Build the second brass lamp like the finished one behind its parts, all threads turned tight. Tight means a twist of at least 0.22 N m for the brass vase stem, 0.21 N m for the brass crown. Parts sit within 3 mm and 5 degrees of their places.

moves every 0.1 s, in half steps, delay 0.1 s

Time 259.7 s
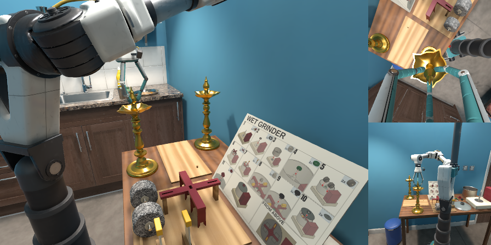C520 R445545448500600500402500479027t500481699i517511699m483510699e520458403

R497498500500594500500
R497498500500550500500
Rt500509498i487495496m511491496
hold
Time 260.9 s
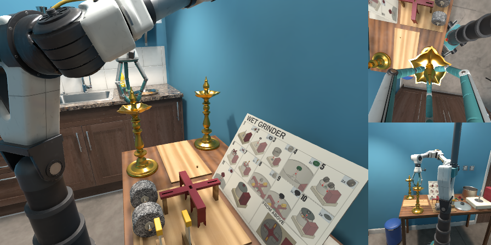C520 R445545448500600500400500495031t500478699i519512700m481510699e519457403

R498498497502364499500e511528501
R497498500502364499500
R497498500502364499500
R496498498500364500500e511526501
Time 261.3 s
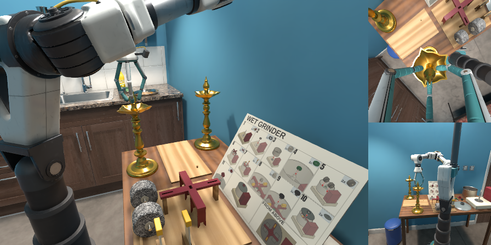C520 R445545448499600500433500426041t500473699i523514700m477513699e521462404

R496498498500364500500
R497498500500364500500
R497498500500364500500
R497498500500364500500e510526500
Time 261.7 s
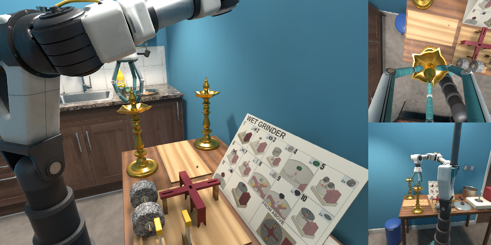C520 R445545448500600499505500400041t500473699i523514700m477513700e522466406

R498498497501364502500
R496498498501364502500
R496498498500364500500e507520499
R497498500500364500500
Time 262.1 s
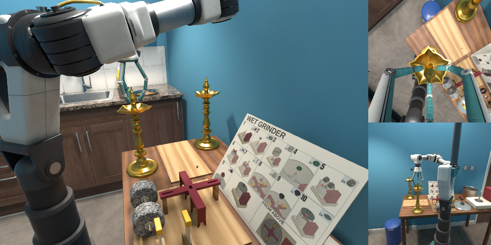C520 R445545448499600499574500433041t500473699i523514700m477513700e523470406

R497498500500364500500
R496498498500364500500e509522498
R498498497500366500500
R497498500500366500500
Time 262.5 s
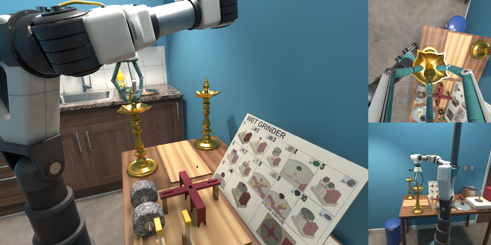C520 R445545448500600499600500505041t500473699i523514700m477513700e523474408

R496498498500364500500e504518499
R497498500500364500500
R496498498501364502500
R496498498501364502500
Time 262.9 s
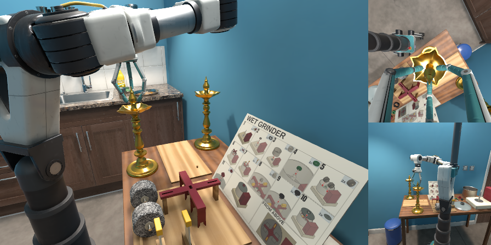C520 R445545448500600499567500574041t500473699i523514700m477513700e523476409

R496498498500364500500e504520499
R499498498500364500500
R497498500500368500500t500503500i497498500m503499500
R497498500500384500500t500505500i495497500m504498500e505514496
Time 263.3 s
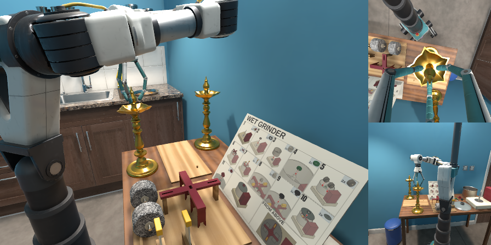C520 R445545448500600500495500600041t500473699i523514700m477513700e523480409

R497498500500412500500t500505500i495497500m504498500
R496498498500470500500t500505500i495497500m504497500
R496498498500528500500t500505500i495497500m504497500
R497498500500582500500t500499500i499499500m504497500
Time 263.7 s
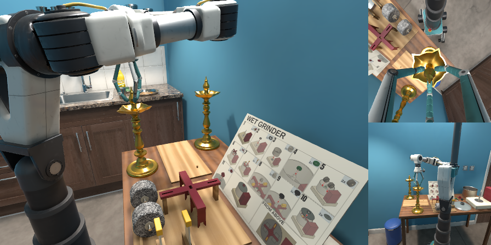C520 R445545448500600500444500583030t500479700i518511700m481511699e523482409

R497498500499614498500t500504499i494497498m505497499e504488492
R497498500499630498500t500509497i488494495m510494496
R496498498499634498500t500514495i482491493m514491494e501482492
R496498498502636499500m514490494
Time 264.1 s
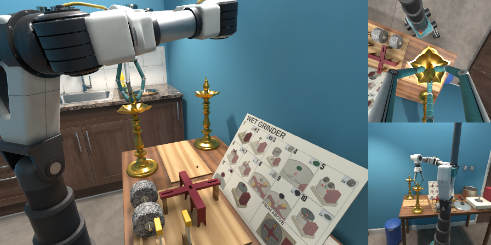C520 R445545448500600499496501600028t500480700i518509700m483511700e523480409

R498498497502636499500e504482486
R498498497500638500500
R497498500500638500500t500512497
R497498500500638500500e503480488
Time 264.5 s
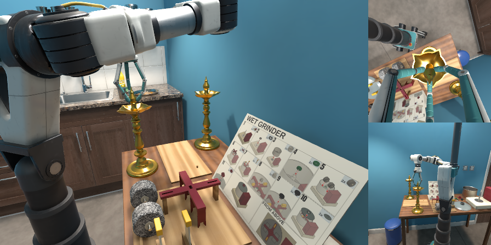C520 R445545448500600500568500574026t500481699i517510699m483510699e523477408

R497498500499638498500
R496498498499636498500
R496498498500636500500
R498498497500636500500e503482485
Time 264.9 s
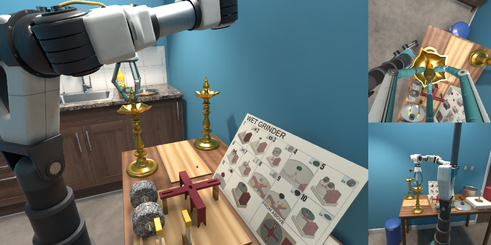C520 R445545448500600499600500503026t500481699i517510699m483510699e523474408

R498498497500638500500
R496498498499638498500
R496498498499638498500e501480489
R496498498499636498500
